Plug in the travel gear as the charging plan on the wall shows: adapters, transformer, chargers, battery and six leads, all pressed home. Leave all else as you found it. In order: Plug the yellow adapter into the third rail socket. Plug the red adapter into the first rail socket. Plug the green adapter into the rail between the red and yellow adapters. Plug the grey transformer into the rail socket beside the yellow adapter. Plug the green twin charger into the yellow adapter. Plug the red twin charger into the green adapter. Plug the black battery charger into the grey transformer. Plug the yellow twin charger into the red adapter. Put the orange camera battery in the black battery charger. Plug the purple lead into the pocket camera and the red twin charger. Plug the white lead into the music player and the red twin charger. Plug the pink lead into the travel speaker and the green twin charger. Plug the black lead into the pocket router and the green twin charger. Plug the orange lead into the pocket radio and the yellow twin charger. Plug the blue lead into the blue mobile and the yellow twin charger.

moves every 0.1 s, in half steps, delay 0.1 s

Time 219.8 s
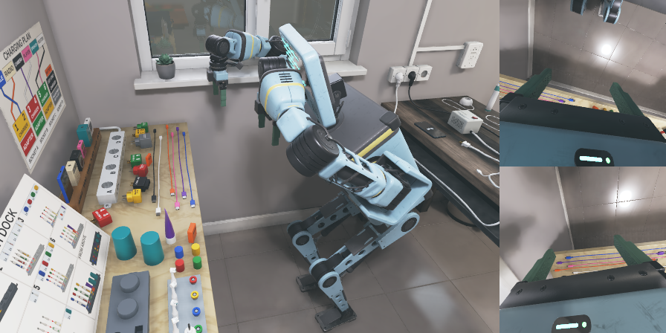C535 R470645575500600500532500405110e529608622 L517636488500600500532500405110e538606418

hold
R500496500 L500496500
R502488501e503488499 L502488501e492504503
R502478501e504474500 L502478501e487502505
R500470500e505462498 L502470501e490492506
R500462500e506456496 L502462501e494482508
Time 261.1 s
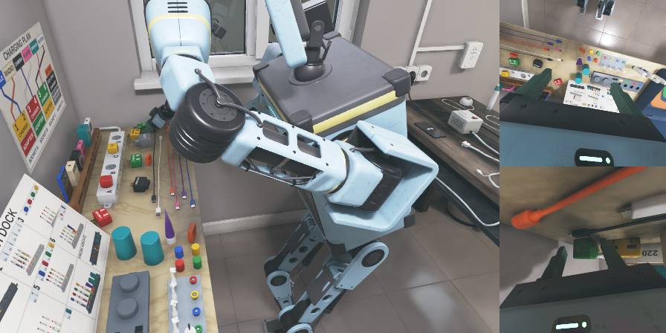C535 R382691594426564522489520403062e488657541 L465580430500600500522500403110e483560364

R500500500500502500460
R500500500500502500460
R500500500500500500460
R500500500500500500460
R500504500500500500490
R500504500500500500490
R500500500501500498490
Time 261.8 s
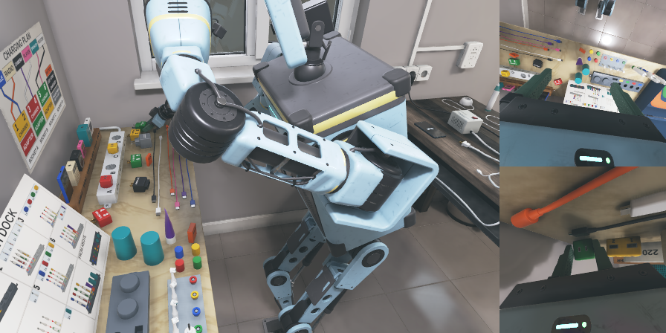C535 R382691594426563522488520403037e488657541 L465580430500600500522500403110e483560364

R503492499
R507478495
R513462486
R518452476500498500500
R520450463503496499500
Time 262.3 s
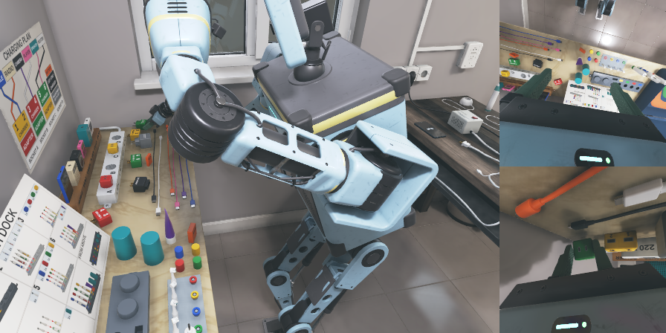C535 R384685592426564522488520403036e491659540 L464580430500600500522500403110e483560364

R518450449508492497500
R513460435518480495500
R509466431529466490500
R502474428543450485500
R497480428553438483500
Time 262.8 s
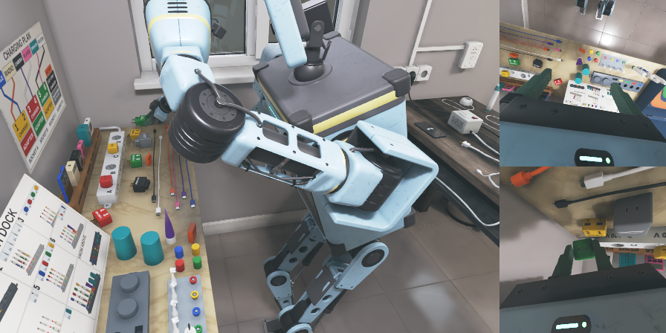C535 R388674577426564519508537407036e498663541 L465580430500600500522500403110e483560364

R494486426560432482500
R489488426561428483500
R487490425562428486500
R486492427562428488500
R485494426562426488500
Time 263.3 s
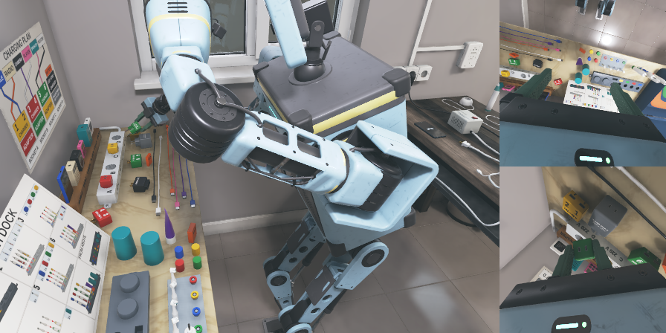C535 R386670557427567509561571464036e500655553 L465580430500600500522500403110e483560364

R484494428560426491500
R484496428559426493500
R482496427559426493500
R481496429560424496500
R481498429558424499500
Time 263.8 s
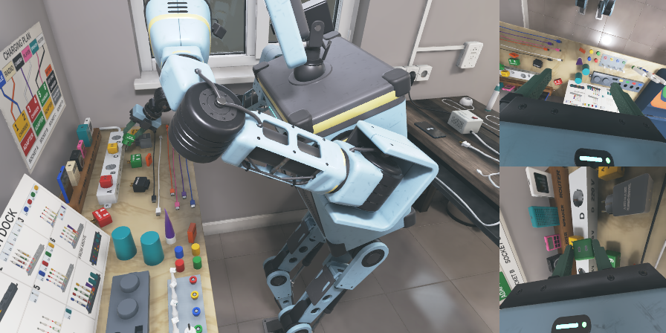C535 R381669537429571499561562550036e492644559 L465580430500600500522500403110e484560364

R481500429557424501500
R478500430556426503500
R477502429555426502500
R477504429549432504500
R476504435539444506500
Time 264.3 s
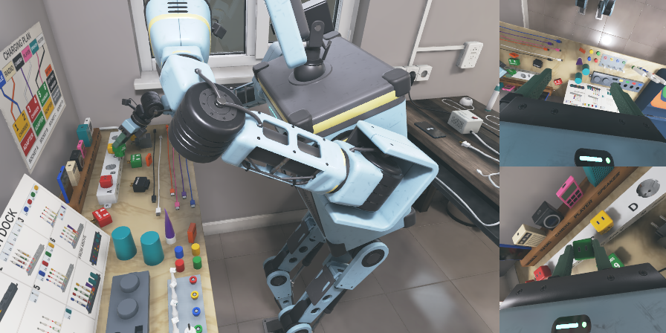C535 R376669518433573490506519598036e481638556 L465580430500600500522500403110e483560364

R474510439528458507500
R475512450513474504500
R485514471506488501500
R495514487
hold
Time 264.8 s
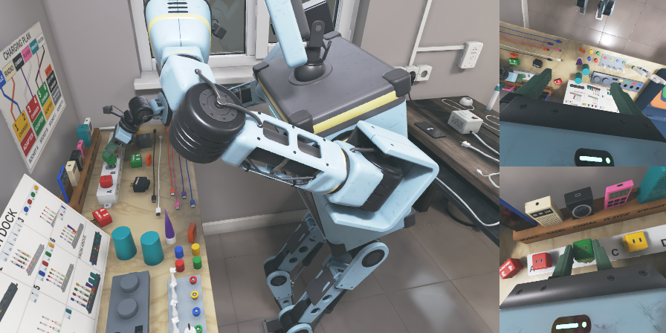C535 R371671505434573485478499597036e475638550 L464580430500600500523500403110e483561364

hold
hold
R500498500501500498500
R501498503500500496500
R503498504498500495500
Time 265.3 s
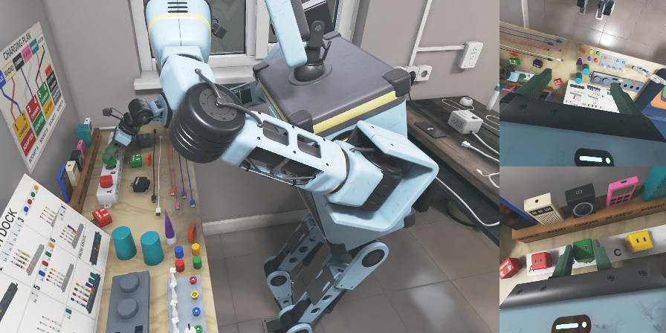C535 R371670505434574485478500597036e475638549 L465580430500600500522500403110e484560364

R504500502498500495500
R501502503
R500504504
R500504504
R498504504
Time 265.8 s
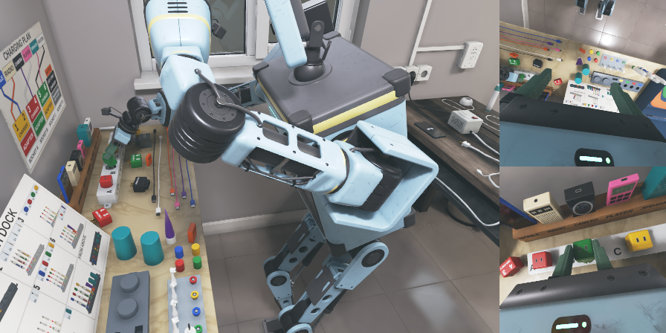C535 R371670506436575484478502597036e475638549 L464580430500600500522500403110e483560364

R498502499
R501500498
R504500497
R505500498
R504502500
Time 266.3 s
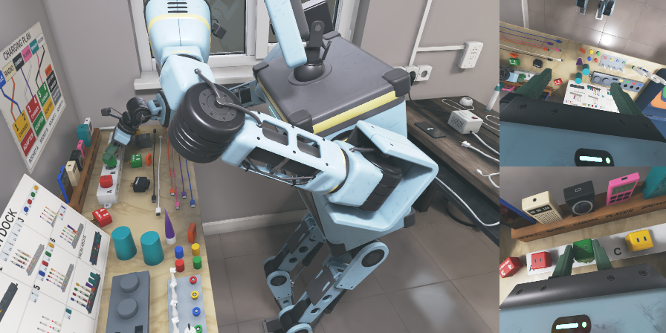C535 R371671505436576484478501597036e475638549 L464580430500600500522500403110e483560364

R505502504
R504502506
R499502506
hold
R501504503
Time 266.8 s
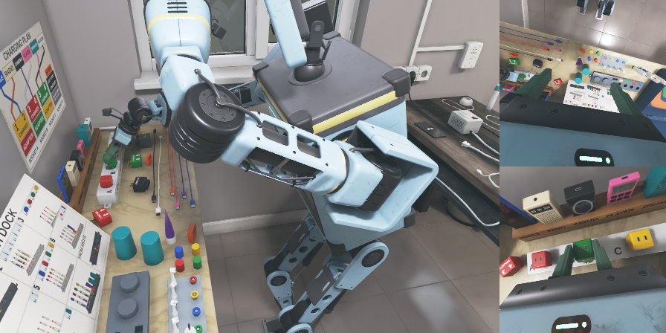C535 R371671505436575484477502597036e475638549 L465580430500600500522500403110e483560364

R502506501
R502510501
R501512503
R501514503
R501514503
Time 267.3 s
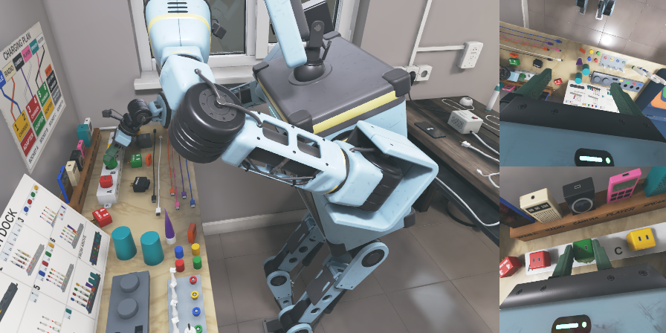C535 R371673505436575484478502597036e475639549 L464580430500600500522500403110e483560364

R502516501
R502520501
R501526503
R501530503
R502536501
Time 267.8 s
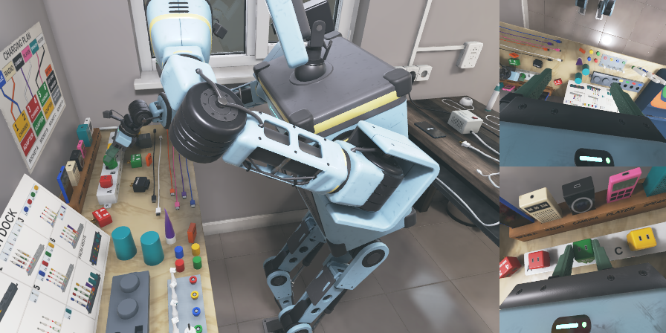C535 R371673506435574484478502597036e476639549 L465580430500600500522500403110e483560364

R502540501
R502544501
R504550502
R504554502
R506558501
